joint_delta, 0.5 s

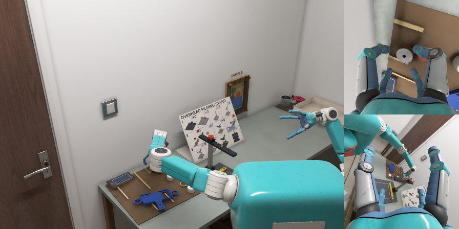R joints 54 33 -2 105 125 -80 58, 391 -106 405, -28 96 -7, 96 28 1, 126, tips 0 -73 123, 72 0 123, 0 72 123, -72 0 123. L joints 68 66 -71 56 -100 70 -78, 591 565 55, 19 22 -96, 9 -97 -20, 66, tips 0 39 123, 39 0 123, 0 -40 123, -39 0 123. Torso joints 365. Base. Camera -1064 450 1253, 88 0 -47, -1 -100 -3

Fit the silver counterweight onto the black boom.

L481475495472495477495482t500490500i492500500m500509500r508500500 B500500500
